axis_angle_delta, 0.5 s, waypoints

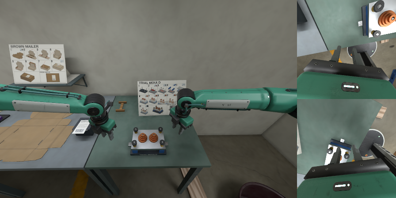R 482 -164 182, 1 -1 -100, -86 -50 -1, 37. L 444 206 181, 0 0 -100, -38 -92 0, 37. Base. Camera 142 -1 638, 81 -1 -59, -1 -100 0

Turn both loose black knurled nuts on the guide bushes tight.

right position: -3.9 -5.2 0.0; rotation: 0.03 0.74 -0.67 0.7
left rotation: 0.89 -0.12 -0.44 0.2
base: -0.1 0.0 0.0
